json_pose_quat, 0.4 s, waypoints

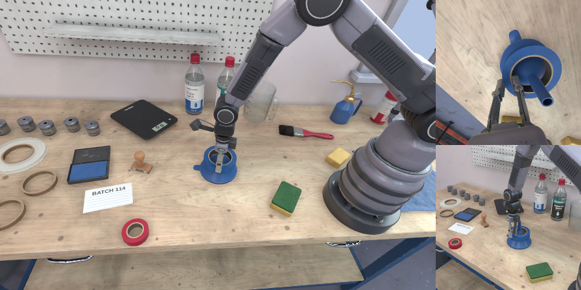R 416 135 71, 0 0 -100, 30 -95 0, 14. Camera 251 580 590, 27 -68 -68, -89 -44 9
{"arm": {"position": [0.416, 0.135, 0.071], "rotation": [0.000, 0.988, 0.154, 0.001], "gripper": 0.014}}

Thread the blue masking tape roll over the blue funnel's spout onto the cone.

{"arm": {"gripper": 0.029}}
